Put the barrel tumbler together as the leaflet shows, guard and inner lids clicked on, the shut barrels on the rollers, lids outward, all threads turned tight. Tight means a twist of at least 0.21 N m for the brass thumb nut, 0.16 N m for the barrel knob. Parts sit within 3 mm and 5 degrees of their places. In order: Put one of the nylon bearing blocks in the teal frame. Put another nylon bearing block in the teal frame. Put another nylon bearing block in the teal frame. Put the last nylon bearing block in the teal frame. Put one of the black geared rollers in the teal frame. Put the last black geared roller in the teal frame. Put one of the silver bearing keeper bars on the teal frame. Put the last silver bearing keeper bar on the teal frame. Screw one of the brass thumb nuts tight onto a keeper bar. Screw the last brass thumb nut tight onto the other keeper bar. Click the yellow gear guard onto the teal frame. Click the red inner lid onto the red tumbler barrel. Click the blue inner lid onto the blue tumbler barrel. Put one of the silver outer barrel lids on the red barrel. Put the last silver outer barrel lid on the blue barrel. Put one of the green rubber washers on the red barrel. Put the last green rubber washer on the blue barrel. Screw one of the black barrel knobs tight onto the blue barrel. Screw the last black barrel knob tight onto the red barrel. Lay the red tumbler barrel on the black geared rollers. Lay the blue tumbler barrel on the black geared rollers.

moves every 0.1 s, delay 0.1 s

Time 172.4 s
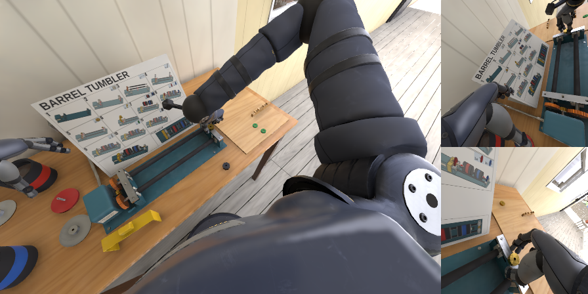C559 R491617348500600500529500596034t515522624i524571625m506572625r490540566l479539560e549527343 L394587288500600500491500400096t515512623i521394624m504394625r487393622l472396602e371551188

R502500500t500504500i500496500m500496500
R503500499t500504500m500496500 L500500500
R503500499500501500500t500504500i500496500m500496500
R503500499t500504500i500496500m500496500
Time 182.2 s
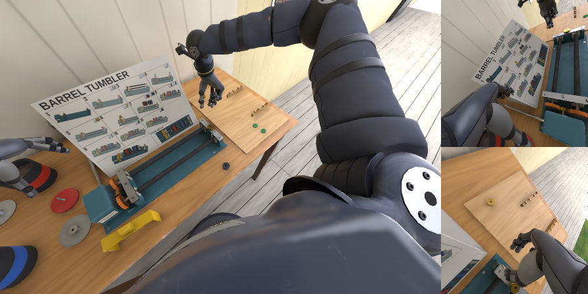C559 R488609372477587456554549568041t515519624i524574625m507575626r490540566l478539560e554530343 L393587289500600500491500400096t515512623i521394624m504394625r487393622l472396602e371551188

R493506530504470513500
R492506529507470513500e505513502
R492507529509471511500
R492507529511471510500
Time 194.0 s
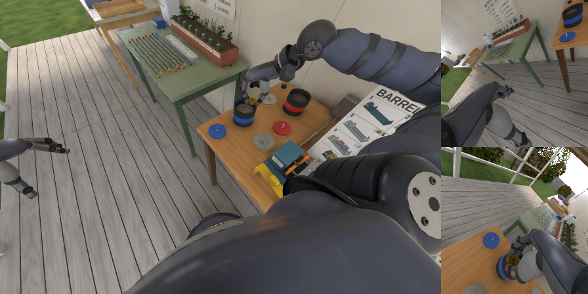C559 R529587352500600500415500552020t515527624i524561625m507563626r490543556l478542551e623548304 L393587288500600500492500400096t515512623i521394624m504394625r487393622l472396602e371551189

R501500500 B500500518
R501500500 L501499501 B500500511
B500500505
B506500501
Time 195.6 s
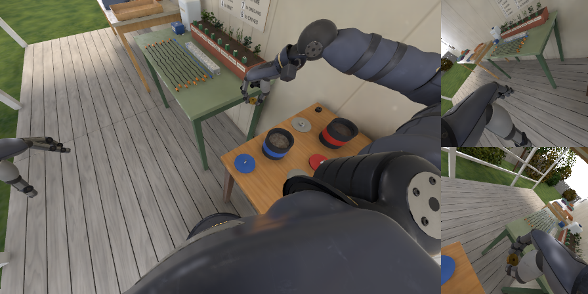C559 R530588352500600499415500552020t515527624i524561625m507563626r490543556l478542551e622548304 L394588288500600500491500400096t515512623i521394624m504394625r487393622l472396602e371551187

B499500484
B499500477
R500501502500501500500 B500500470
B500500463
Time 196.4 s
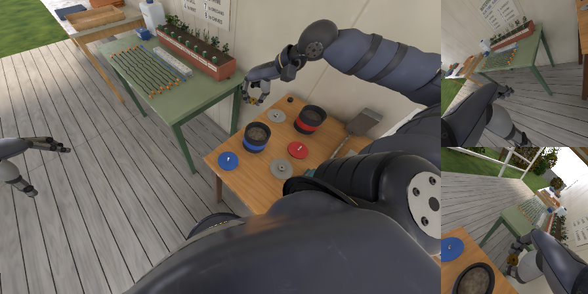C559 R530587352500600500415500553020t515527624i524561625m507563626r490543556l478542551e620548308 L394587289500600500491500400096t515512623i521394624m504394625r487393622l472396602e372551185

B500500435
B500500431
B500500428
B500500424
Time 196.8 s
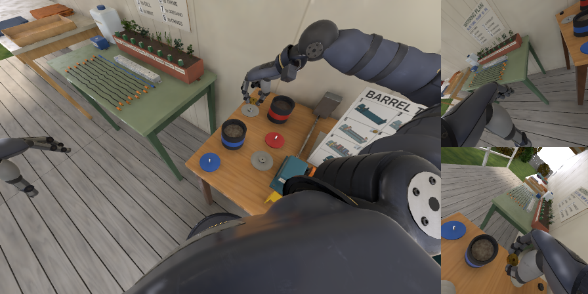C559 R530587352500600500415500553020t515527624i524561625m507563626r490543556l478542551e620548308 L394587289500600500491500400096t515512623i521394624m504394625r487393622l472396602e372551185

B500500421
B500500419
L501500500 B500500418
B500500417
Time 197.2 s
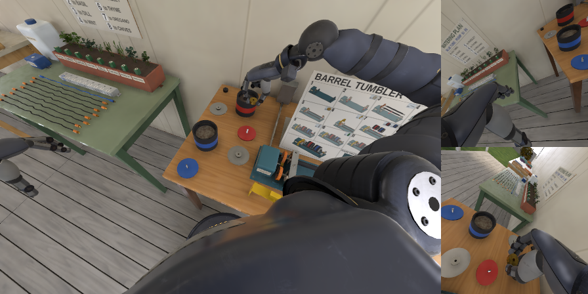C559 R530587352500600500415500553020t515527624i524561625m507563626r490543556l478542551e619548308 L394587289500600500491500400096t515512623i521394624m504394625r487393622l472396602e372551184

B500500417
B500500417
B500500417
B500500419
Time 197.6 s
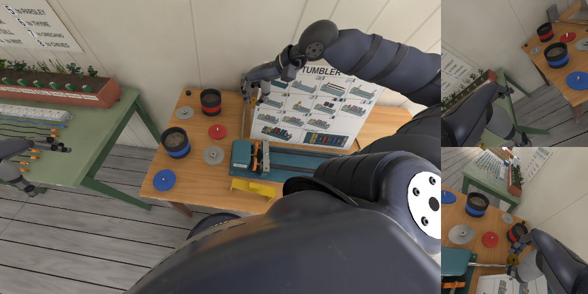C559 R530587352500600500415500553020t515527624i524561625m507563626r490543556l478542551e619548308 L394587289500600500491500400096t515512623i521394624m504394625r487393622l472396602e372551184

B500500422
Rt502513497i500496499m499491496 B500500425
B500500428
B500500432
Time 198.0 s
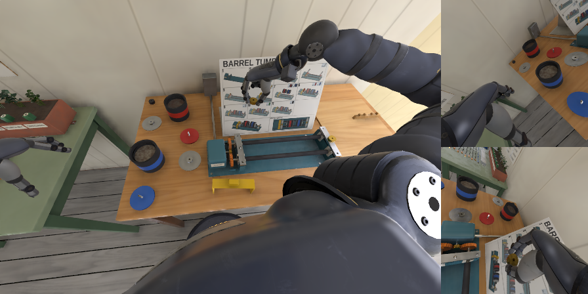C559 R530587352500600500415500553020t516527625i524561625m506563626r490543556l478542551e620548308 L394587289500600500491500400096t515512623i521394624m504394625r487393622l472396602e372551185

B500500436
B500500441
B500500447
L499500499 B500500453
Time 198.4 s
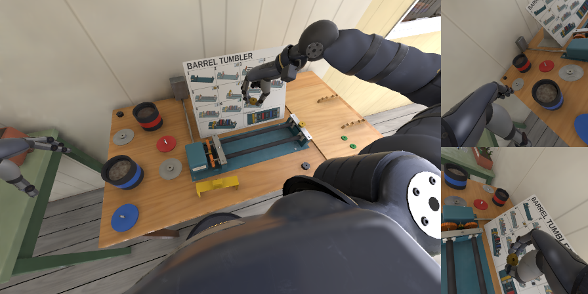C559 R530587352500600500415500553020t517527625i524561626m506563625r490543556l478542551e620548307 L394587289500600500491500400096t515512623i521394624m504394625r487393622l472396602e371551186

B500500459
Rt499513497m500492497 B500500465
B500500472
R499499500 B500500479
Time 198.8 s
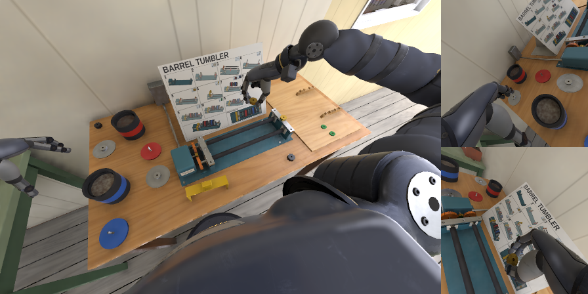C559 R530587352500600500415500553020t516527625i524561626m506563625r490543556l478542551e621548306 L394587289500600500491500400096t515512623i521394624m504394625r487393622l472396602e371551187

B500500486
R498500500 L499500499 B500500492
R499500500
hold
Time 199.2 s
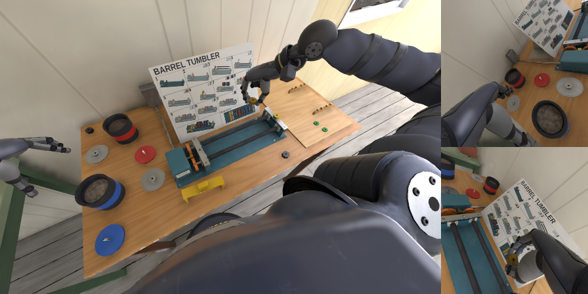C559 R529587352500600500415500553020t516527625i524561625m506563626r490543556l478542551e622548305 L393587289500600500491500400096t515512623i521394624m504394625r487393622l472396602e371551188

hold
R494502496500486500500
R487505492500473500500
R484506491500469500500t499514496
R484507491500468500500t500516495i499495498m499491496
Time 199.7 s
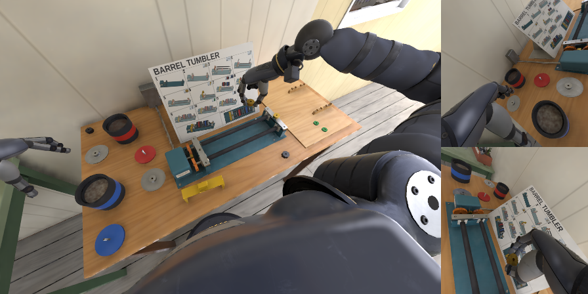C559 R527588351500600500406500535020t516527625i524561625m507563626r490543556l478542551e620547308 L393587289500600500491500400096t515512623i521394624m504394625r487393622l472396602e371551188

R485506490500468500500t500518495i499494498m499490496
R486506490500468500500m499489495
R486507490500468500500
R485507491500468500500e478492523
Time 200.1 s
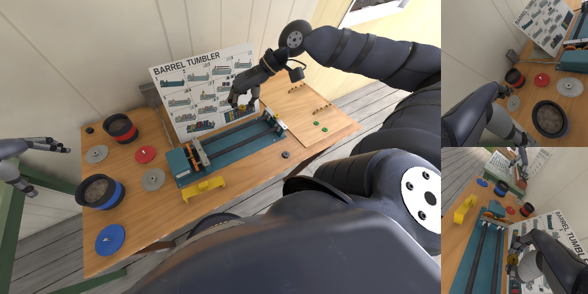C559 R520591347500600500401500487019t516528624i525560625m506563626r490543556l478542551e614545316 L393587289500600500491500400096t515512623i521394624m504394625r487393622l472396602e371551188

R485506491500468500500
R485506491500468500500
R485507490500468500500
R485507490500468500500
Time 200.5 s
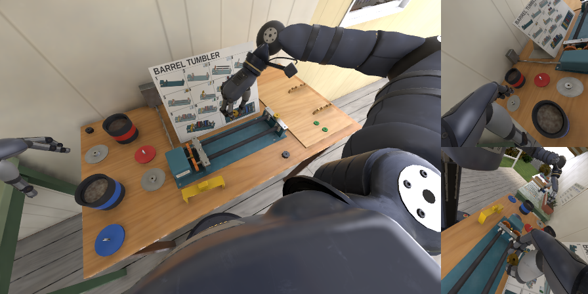C559 R514594342500600500419500442019t516528624i525560625m505563625r490543556l478542551e603542327 L393587289500600500491500400096t515512623i521394624m504394625r487393622l472396602e371551188

R486507491500468500500e467497521
R485507491500469500500t500515496i499496499m500491496e464498520
R485507490500469500500t500517495i498495499m500490496e464501518 L500500500
R485507490500468500500t499512497i499497499m500492497e463500516
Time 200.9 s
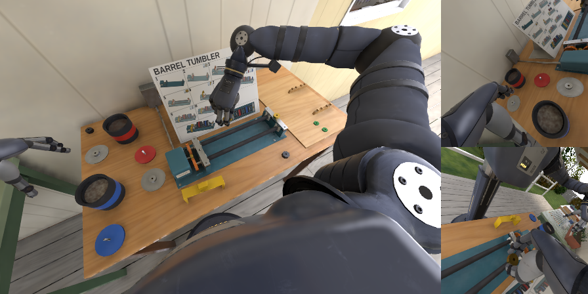C559 R507597338500600500456500410019t516528624i525560625m505563626r490543556l478542551e588542336 L393587289500600500491500400096t515512623i521394624m504394625r487393622l472396602e371551188

R485507491500468500500e462500514
R485508491500468500500e462503512
R485507490500468500500e460502510
R485507490500469500500e460502508
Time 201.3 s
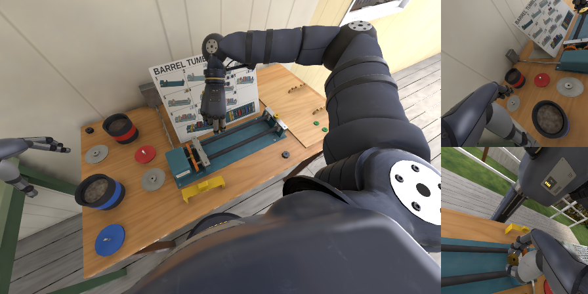C559 R500601334500600500503500400019t515527624i524560625m505563626r490543556l478542551e571543343 L393587289500600500491500400096t515512623i521394624m504394625r487393622l472396602e371551188

R485508490500469500500e460503506
R485509490501468500500e462502503 Le500501500
R485509491501468500500e463501501
R485508491500469500500e464501499
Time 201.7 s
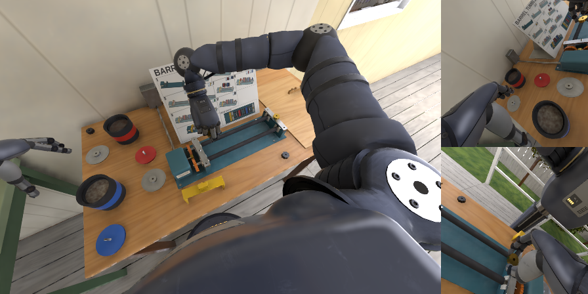C559 R494605330500600500550500413019t515527624i524560625m505563626r490543556l478542551e554544345 L393588289500600500491500400096t515512623i521394624m504394625r487393622l472396602e371551188

R485509490500469500500e464495497 Le500498500
R485510490501468500500e465492496
R486512490501468500500t500513496i499496499m500491496e465494494
R487514491500470500500t500515496i499495499m500490496
